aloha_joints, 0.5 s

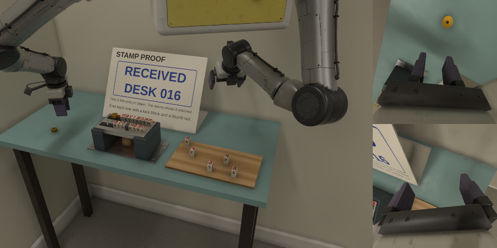R joints -34 1 -24 134 -24 -69 20, 262 -120 961, 57 0 -82, 0 -100 0, 94. L joints 6 59 -37 88 56 -64 -76, 364 483 856, 0 0 -100, 100 -8 0, 36. Torso joints 535. Base. Camera -754 218 1422, 84 -16 -52, -19 -98 0
[0.106, 1.034, -0.646, 1.540, 0.986, -1.110, -1.331, 0.38, -0.585, 0.025, -0.425, 2.337, -0.416, -1.201, 0.348, 1.00, 0.535, 0.000, 0.000, 0.000]

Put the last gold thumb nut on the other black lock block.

[0.192, 0.855, -0.572, 1.113, 0.994, -1.049, -1.087, 0.38, -0.585, 0.024, -0.425, 2.336, -0.416, -1.201, 0.349, 1.00, 0.535, 0.000, 0.000, 0.000]
